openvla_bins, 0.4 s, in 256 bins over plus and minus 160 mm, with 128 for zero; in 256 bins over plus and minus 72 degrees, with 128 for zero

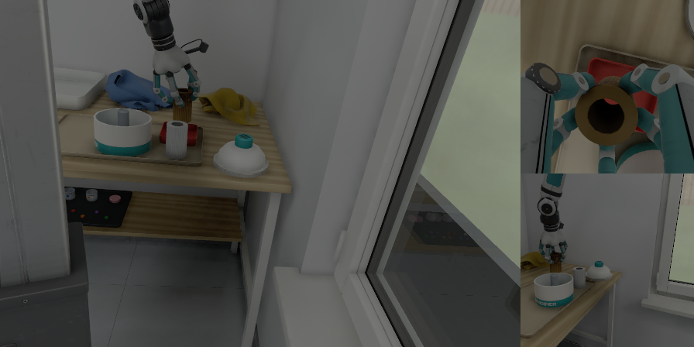R -224 -224 1103, 17 75 64, -57 61 -56, 52, tips 0 -33 147, 31 -10 146, 20 28 146, -21 28 146, -30 -9 146. Base. Camera 454, 15 -88 -44

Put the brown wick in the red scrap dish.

128 133 131 128 128 128 60 128 128 128 128 128 128 128 128 128 128 128 128 128 128 128 128 128 128
